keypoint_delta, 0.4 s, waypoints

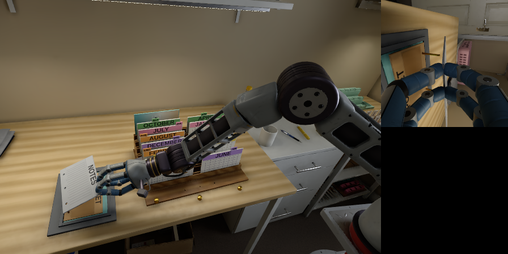R -214 545 422, -92 32 -24, -29 -95 -13, 0, tips 18 -7 145, 18 5 145, -18 5 144, -18 -4 144. Base. Camera 1458, 6 58 81, 100 -10 0

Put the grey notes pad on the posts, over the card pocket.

R489513496496493505497492506t500528482i500462471m500464473r500536472 B500500500
